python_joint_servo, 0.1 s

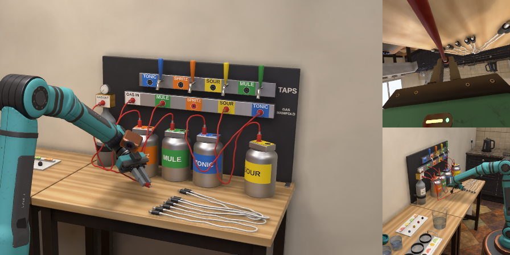R joints 21 8 113 -49 91 126, 508 -356 854, -60 -58 -56, 71 -70 -3, 14. Camera -1212 -557 1493, 97 2 -24, 3 -100 3
arm.servo_j([0.373, 0.138, 1.970, -0.857, 1.582, 2.207])
arm.gripper.move(0.014)

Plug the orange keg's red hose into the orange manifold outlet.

arm.servo_j([0.340, 0.106, 1.947, -0.946, 1.552, 2.048])
arm.gripper.move(0.000)
